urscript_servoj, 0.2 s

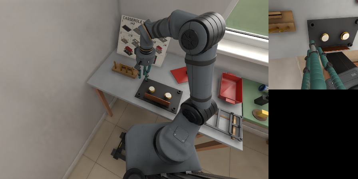R joints 45 -75 22 101 -18 68 3, 469 72 938, -2 0 -100, 16 -99 -1, 31. Torso joints 700. Base. Head -4 58. Camera 8 163 1520, 53 -4 -85, -7 -100 0
servoj([0.7774, -1.3177, 0.3803, 1.7704, -0.3097, 1.1824, 0.0467])
rq_move(194)
set_torso([0.700])
set_base([0.000, 0.000, 0.0000])
set_head([-0.0709, 1.0134])

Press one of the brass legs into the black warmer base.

servoj([0.6554, -1.1816, 0.4932, 1.5809, -0.3442, 1.2668, -0.0431])
set_base([0.000, 0.000, -0.0001])
set_head([-0.0720, 1.0135])
